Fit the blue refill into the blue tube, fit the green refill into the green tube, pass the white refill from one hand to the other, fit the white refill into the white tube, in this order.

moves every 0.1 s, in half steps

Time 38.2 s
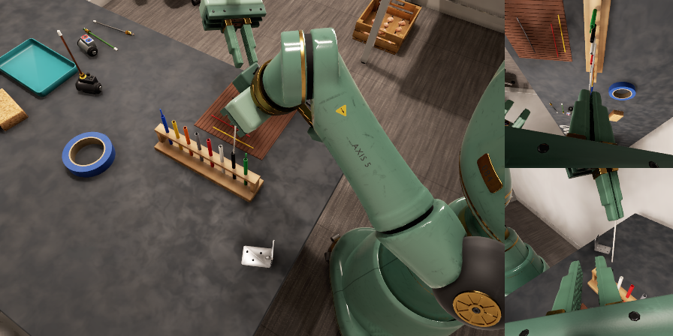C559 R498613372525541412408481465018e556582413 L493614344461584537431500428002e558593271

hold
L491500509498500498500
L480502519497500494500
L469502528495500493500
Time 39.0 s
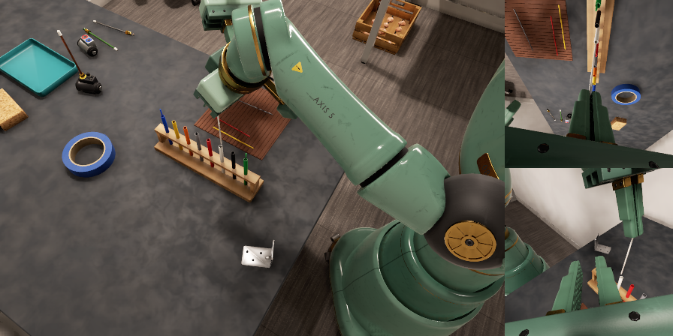C559 R498613372525541412408481465018e556582413 L485615352467589533431501428002e553579282

hold
L500498500
hold
hold
L500504500
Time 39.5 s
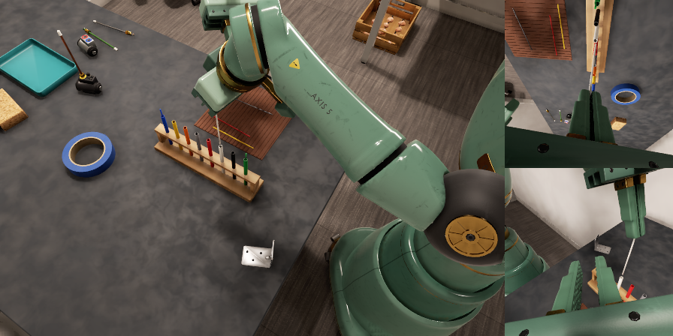C559 R498613372525541412408481465018e556582413 L484615352467589533431501428002e552578283

L502508502
L502510502
L502510500
L500510500
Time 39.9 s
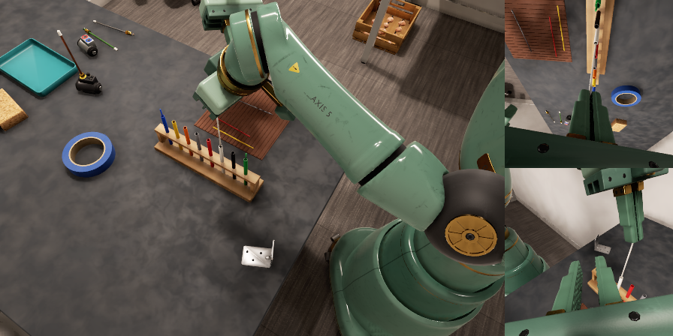C559 R498613372525541412408481465018e556582413 L484618352467589533431501428002e553578283

L500510500
L500508500
L502508500
L502506500
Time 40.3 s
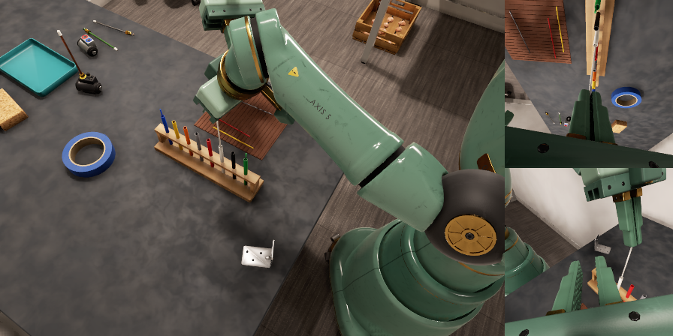C559 R498613372525541412408481465018e556582413 L484619352467589532431501428002e553579283

hold
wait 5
L502498498
hold
hold
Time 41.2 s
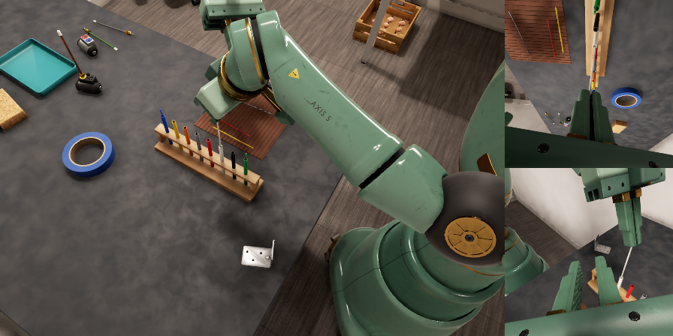C559 R498613372525541412408481465018e556582413 L484620352467589532431501428002e553579283

hold
L500514502
L498532502
L498546502
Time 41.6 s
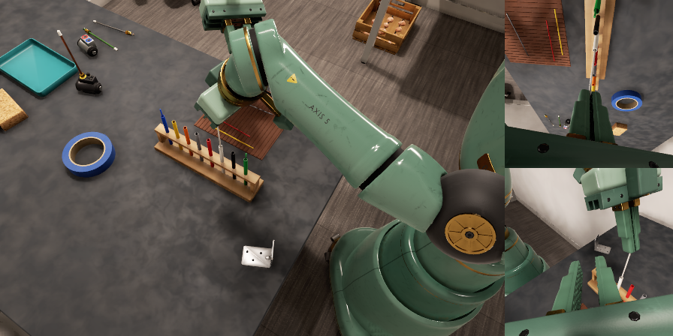C559 R498613372525541412408481465018e556582413 L484624352467589532431501428002e554579283

L498552502
L500560502
L500566500
L502558500
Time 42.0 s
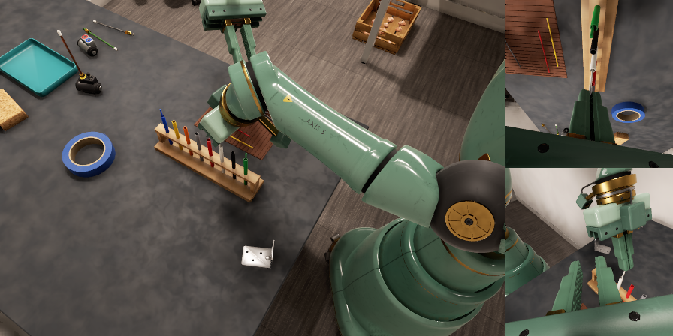C559 R498613372525541412408481465018e556582413 L484637353467589532431501428002e555580286

L502546500
L502530500
L500518500
hold
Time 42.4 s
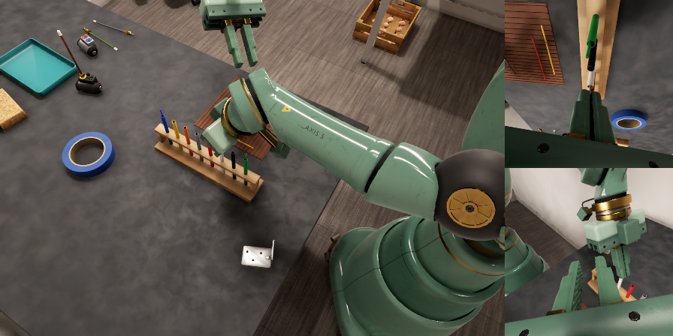C559 R498613372525541412408481465018e556582413 L484643353467589532431501428002e556579289

hold
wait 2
L500500500500500500516
hold
hold
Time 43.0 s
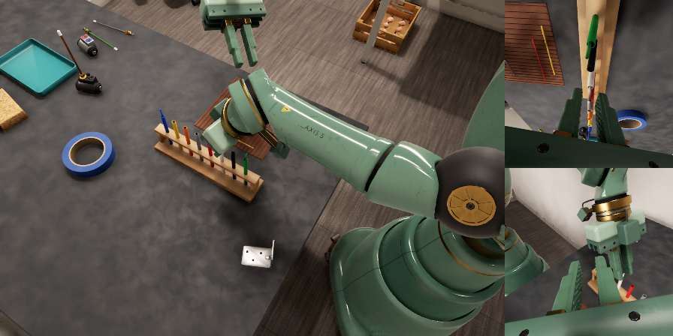C559 R498613372525541412408481465018e556582413 L484643353467589532431501428018e556579290

hold
L502494500
L502480500
L502464498
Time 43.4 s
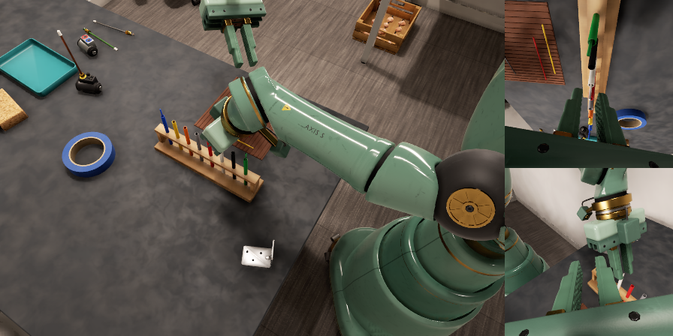C559 R498613372525541412408481465018e556582413 L484642353467589532431501428018e556580289

L502438498
L502420498
L502410500
L500412500e482480488
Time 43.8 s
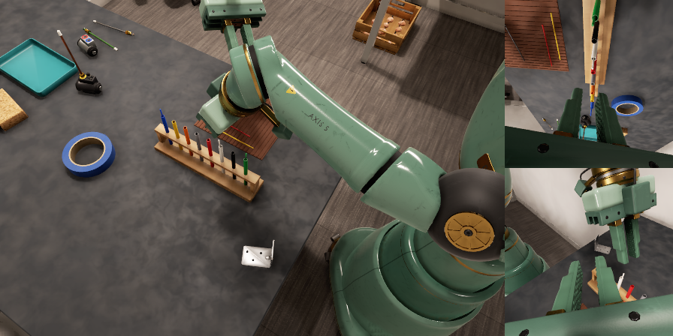C559 R498613372525541412408481465018e556582413 L484627353467589533431501428018e555580284

L498428502
L498450500
L500474500e491486495
hold
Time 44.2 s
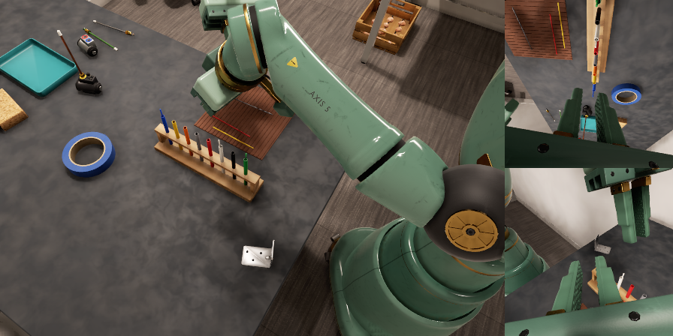C559 R498613372525541412408481465018e556582413 L484616353467589532431501428018e552577283

hold
hold
hold
hold
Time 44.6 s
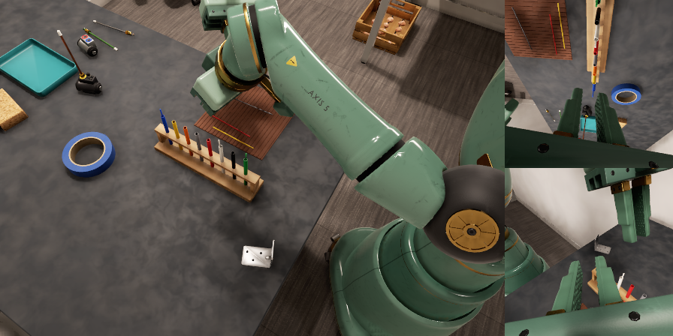C559 R498613372525541412408481465018e556582413 L484616353467589532431501428018e552576283

hold
hold
hold
hold
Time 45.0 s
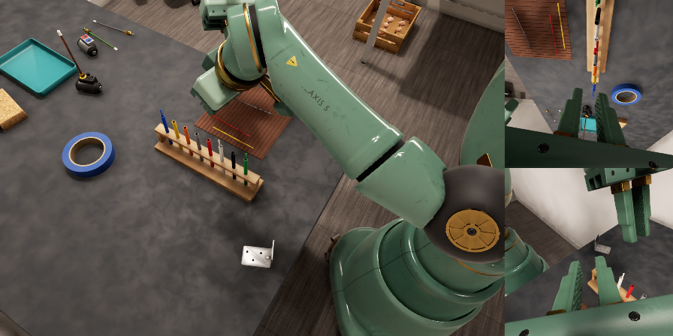C559 R498613372525541412408481465018e556582413 L484616353467589532431501428018e552576283

done
